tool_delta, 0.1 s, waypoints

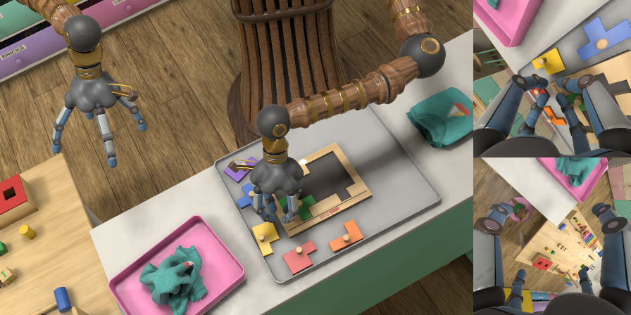R -526 1105 723, -16 91 -37, -86 -32 -40, 195, tips 0 -110 179, 109 0 179, 0 109 179, -109 0 179. L -99 1315 574, -6 91 -40, -60 29 74, 30, tips 0 25 179, 25 0 178, 0 -25 178, -24 0 178. Camera 2202, -14 86 49, 99 16 0

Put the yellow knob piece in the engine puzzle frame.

R500500500t500500500i500500500m500500500 L548496518477525572500t500500499i500500500m500500500r500500500
